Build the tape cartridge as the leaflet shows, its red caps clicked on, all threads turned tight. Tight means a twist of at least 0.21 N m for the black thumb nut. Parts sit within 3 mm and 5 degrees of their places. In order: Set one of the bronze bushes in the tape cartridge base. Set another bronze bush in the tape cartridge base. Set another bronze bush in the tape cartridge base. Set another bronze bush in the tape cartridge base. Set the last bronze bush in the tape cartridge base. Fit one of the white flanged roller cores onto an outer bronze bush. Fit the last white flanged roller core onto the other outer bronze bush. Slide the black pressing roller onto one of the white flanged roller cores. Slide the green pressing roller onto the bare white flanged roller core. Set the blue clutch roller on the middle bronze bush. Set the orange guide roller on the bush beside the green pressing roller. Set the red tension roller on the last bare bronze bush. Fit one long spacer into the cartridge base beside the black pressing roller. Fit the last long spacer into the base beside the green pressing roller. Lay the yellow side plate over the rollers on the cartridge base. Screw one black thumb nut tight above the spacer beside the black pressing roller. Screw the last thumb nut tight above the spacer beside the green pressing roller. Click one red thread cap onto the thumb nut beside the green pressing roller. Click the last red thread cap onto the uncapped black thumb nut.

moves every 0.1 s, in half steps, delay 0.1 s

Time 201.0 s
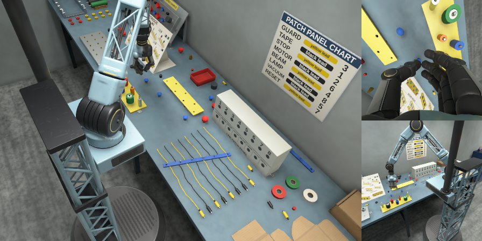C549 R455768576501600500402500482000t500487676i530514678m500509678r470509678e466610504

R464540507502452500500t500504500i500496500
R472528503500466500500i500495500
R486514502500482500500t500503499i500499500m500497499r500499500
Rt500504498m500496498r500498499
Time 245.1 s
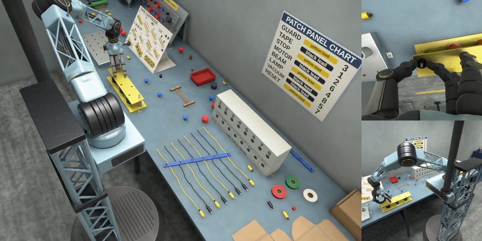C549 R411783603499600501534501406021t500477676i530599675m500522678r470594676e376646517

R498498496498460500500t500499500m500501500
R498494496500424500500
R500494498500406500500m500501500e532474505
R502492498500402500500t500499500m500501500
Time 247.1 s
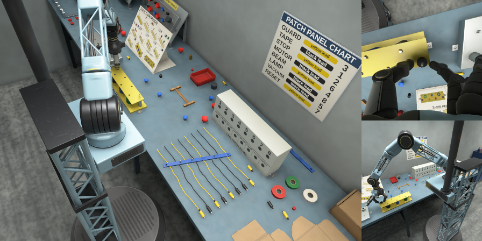C549 R411781603500600500461500592037t500469676i530625657m500529678r470625657e416629523

R502500500500392500500
R500500500500392502500
R500498498500392502500
R502498500500392500500
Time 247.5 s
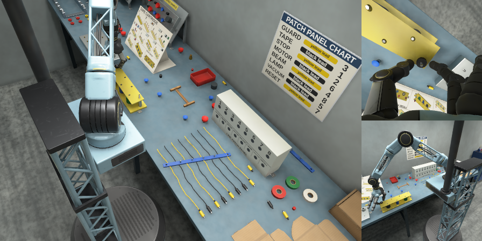C549 R411781603500600500407500538037t500469676i530625657m500529678r470625657e428629524

R502500500500394500500e546510507
R500500500500396500500
R500502500500396502500
R500504500500396502500
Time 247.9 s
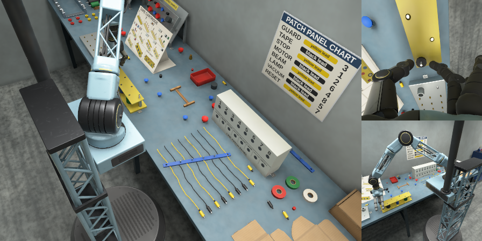C549 R411781603500600500407500462037t500469676i530625657m500529678r470625657e438631526

R502506500502398500500t500502500m500498500
R500508500502398500500t500505500m500495500
R500508498500398500500
R502506500500422500500t500505500m500495500
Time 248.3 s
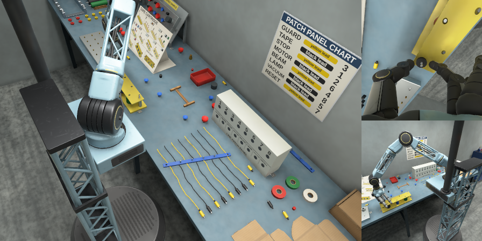C549 R411782603500600500458500409034t500470676i530625657m500528678r470625657e449635527

R500502500500462502500t500505500m500495500
Rt500505500m500495500
Rt500502499m500496498
R500500498500526500500t500505498i500495504m500491497r500495504
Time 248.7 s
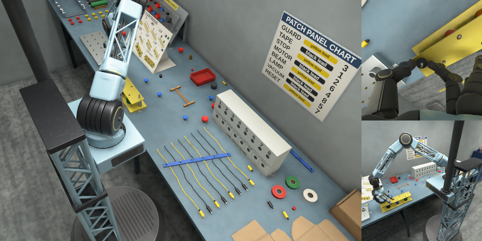C549 R411783603500600500492500400027t500474676i530625657m500524679r470625657e455638528

R500500498500564500500t500509496i500493506m500485494r500493506e460482495
R500500498500592500500i500493506r500493506
R498500498500602500500t500510497i500492506r500492506
R500500500498604500500i500492506m500488496r500492506
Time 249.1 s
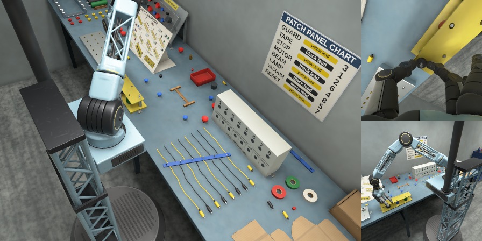C549 R411783603499600500455500411022t500475675i530619662m500521677r470619662e449635527

R500500500498604500500i500492506r500492506
R500500498498604498500i500492505r500492505
R500500498498604498500i500492505r500492505
R500500498500606500500i500492505r500492505
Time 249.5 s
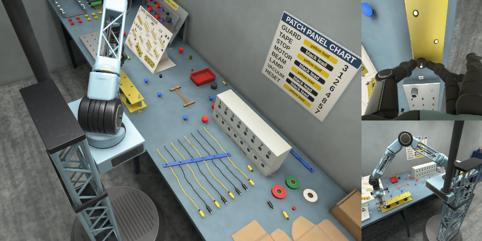C549 R411783603499600500406499465022t500476675i530610668m500521677r470610668e439632526

R500500498500608500500i500492505r500492505
R500500496498608500500i500492504r500492504e440494493
R500502498498608500500
R500502498500608500500
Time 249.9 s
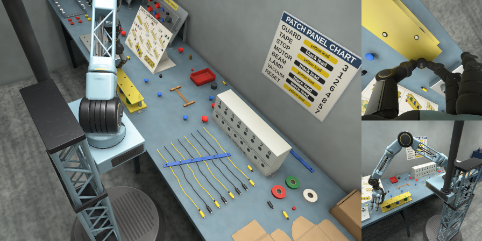C549 R411783603499600500408499540021t500476675i530601674m500521677r470600674e428631525

R500502496500608498500i500496501r500496501
R500502496498608500500
R500502498498608500500
R500502498498608500500
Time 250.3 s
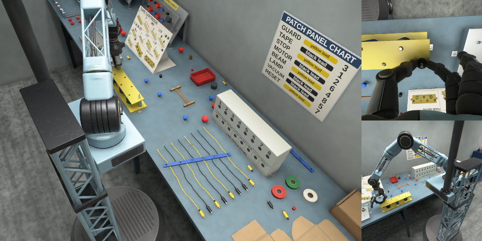C549 R411783603500600500454500589021t500477675i530596676m500522678r470595676e417630523

R500504496498608498500
R500504496500608498500e438512491
R500502496500608500500
R500502496500606500500
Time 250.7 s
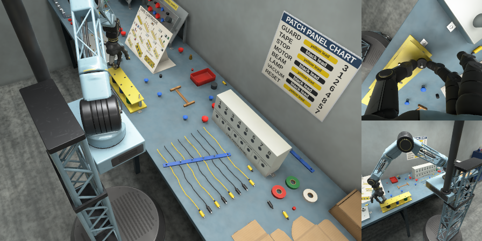C549 R411783603500600500539500592021t500477675i530594676m500522678r470594676e405632522

R500504496498604500500t500507498m500485495
R500504496498604500500e444522491
R500504496498604500500
R500504496498602498500
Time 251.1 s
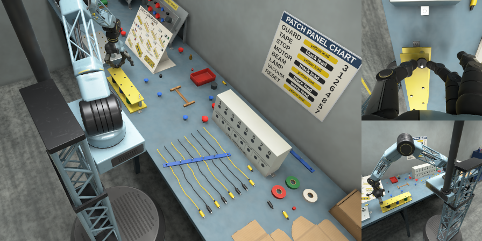C549 R411783603499600500592501540021t500477675i530594676m500522678r470594676e395635520

R500504496498600498500
R498504496500598500500
R498504494500598500500
R498504496498596500500e454530491
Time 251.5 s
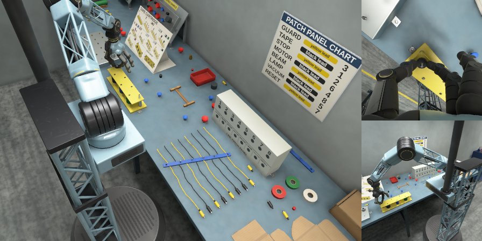C549 R411783603499600500595501469021t500477675i530594676m500522678r470594676e386639519

R498504496498596500500
R498506496498596498500
R498504496498582500500
R498504496498546500500
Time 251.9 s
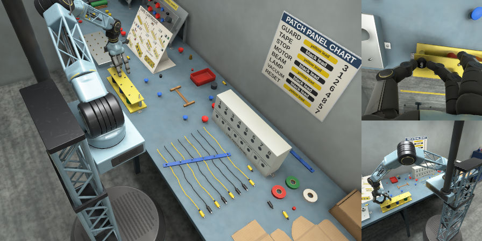C549 R412783603500600500552501415021t500477675i530594676m500521678r470594676e377645517

hold
hold
Rt500507497m500489496
R498502496500492500500t500503499m500495499
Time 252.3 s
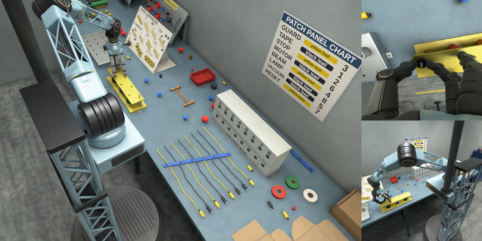C549 R411783603499600500534500406021t500477675i530594676m500521678r470594676e375646517

R498500496500460500500t500499500m500501500
R498496496500424500500e522480504
R498494498498404500500t500499500m500501500
R500494498500402500500t500499500
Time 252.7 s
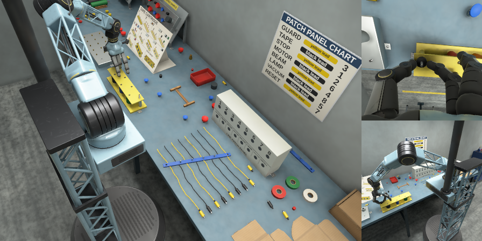C549 R411782603500600500564500423024t500475676i530594676m500523678r470594676e378644517

R502496500500402500500t500497500i500504498m500502500r500504498
R502496498500402500500t500494500i500510495m500507500r500510495
R500496500500402500500t500494500i500516492r500516492e542476507
R500498500500400502500i500521488m500505500r500521488
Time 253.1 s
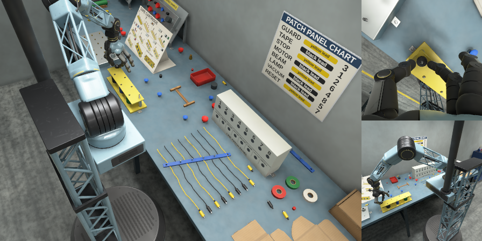C549 R411782603500600500598500483031t500472676i530600673m500526678r470600673e386638518

R500500500500400502500
R502500500500400500500i500513490r500513491e544482509
R500498498500400500500i500509493r500509493
R498498498500398500500
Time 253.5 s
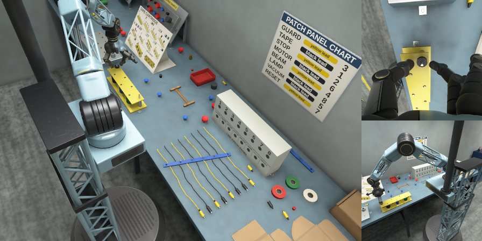C549 R411782603500600500585500552037t500469676i530619661m500529678r470620661e395634520

R502500500500396502500i500504497r500503497e550486507
R502500500500396502500
R500498500500396502500
R500498498500396500500r500503497
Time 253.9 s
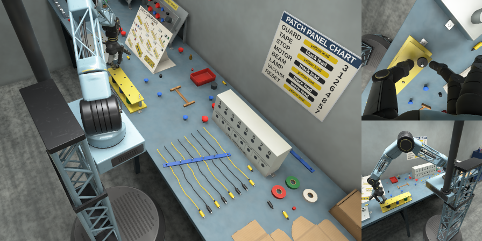C549 R411782603500600500527500596037t500469676i530625657m500529678r470622659e405631521

R502500498500394500500
R500500500500392500500
R502498500500392502500
R502498500500392502500e552498507
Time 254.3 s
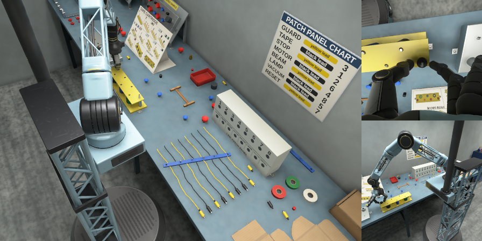C549 R411782603500600500461500592037t500469676i530625657m500529678r470622660e416630523

R502498500502392502500r500504496
R498500500502392500500
R500500500500392500500
R502500500500392500500r500503497
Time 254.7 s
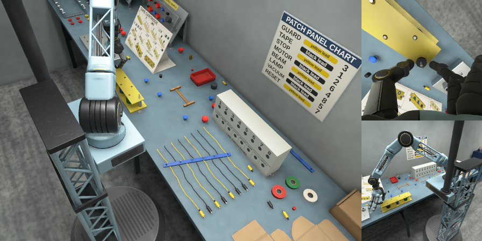C549 R411782603500600500404500528037t500469676i530625657m500529678r470622660e427629524

R502500500500392500500
R500500498500392500500
R498500498500394502500e548512507
R500504500500396502500r500503497
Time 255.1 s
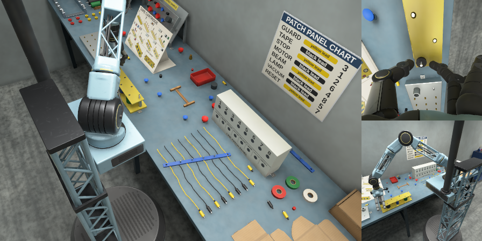C549 R411782603500600500408500461037t500469676i530625657m500529678r470621660e439631526

R500506500500396500500t500502500m500498500r500504497
R502508500502396500500t500504500m500495500
R502508500502398502500
R502506498500426502500t500504500m500495500
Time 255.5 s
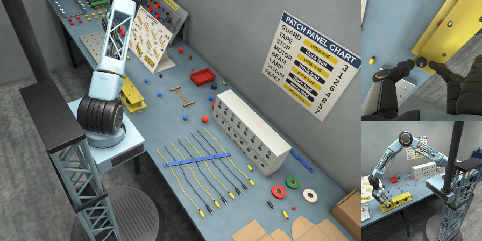C549 R411783603500600500460500409034t500470676i530625657m500528678r470623659e448635527

R500502498500466500500t500504500m500495500
Rt500504500m500495500
R498498500500504500500t500499500m500499500
R500500500500532500500t500503499i500499501m500494498r500498502
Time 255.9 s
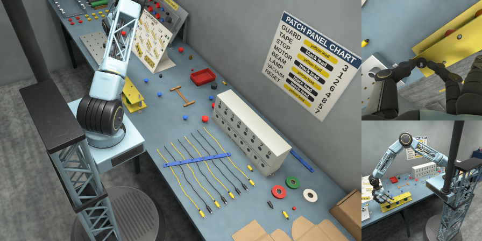C549 R411783603500600500492500400026t500473676i530625657m500523678r470625657e453637528

R500500500500570500500t500507498i500495504m500489496r500493506
R498500498500596500500t500510497i500491508m500485495
R500500498500604500500m500487495r500493506
R502500500498604500500t500510497i500492506m500487496r500492506e444484495
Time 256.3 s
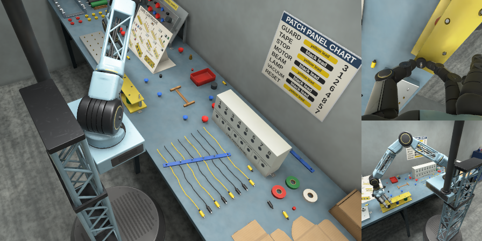C549 R411784603500600500444500417022t500475675i530619662m500520677r470619662e448635527

R502500500498606500500i500492506r500492506
R500502498498608500500i500492506r500492506
R500502496500608500500i500492505r500492505
R500502496500608498500i500495503
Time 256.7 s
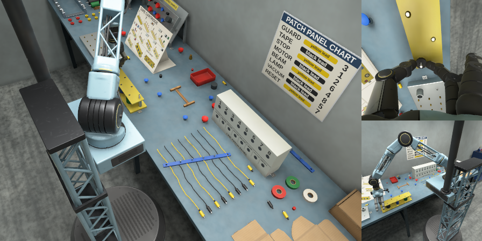C549 R411783603499600500402499479021t500475675i530610669m500520678r470611668e437632526

R500502496498608498500i500498501r500497502
R500502496498608500500i500497502m500487495r500496502
R500502496498608500500i500496502r500496502
R500502496498608500500r500497501e440500491
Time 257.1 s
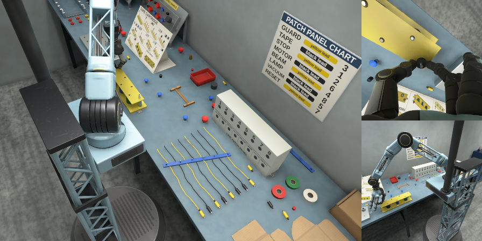C549 R411783603499600500416499554021t500476675i530605672m500521678r470604672e427631525

R500502496498608500500t500508497m500486495r500497501
R500502496500608500500i500497501r500496502
R500504496500610498500i500496502r500495503
R498504496498590498500i500496502r500495502
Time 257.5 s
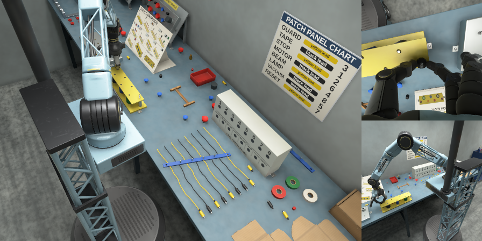C549 R411783603499600500468500595021t500476675i530601674m500521678r470601674e415631523

R498502496498548500500t500507498i500496502
hold
hold
hold
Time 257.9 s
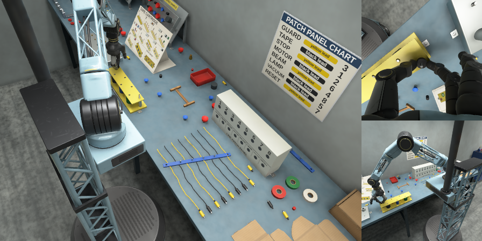C549 R412783603499600500510500600021t500477675i530597676m500521678r470595676e410631523

Rt500504499m500492498r500499500
R498500496500492500500t500501500m500499500r500499500
R498496496500458500500t500499500i500501500m500501500r500501500
R498494496500422500500r500501500
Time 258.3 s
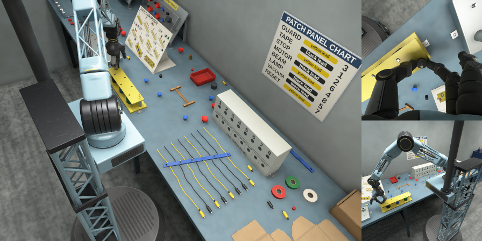C549 R411783603500600500508500600022t500476675i530596676m500522678r470594676e410631523

R500494498500402500500t500498500m500500499e544492505
R500496498500398500500t500498500i500499500
R500500500500398500500t500495500i500499500m500504500
R502504500500400500500t500501500i500528481m500499500r500529481
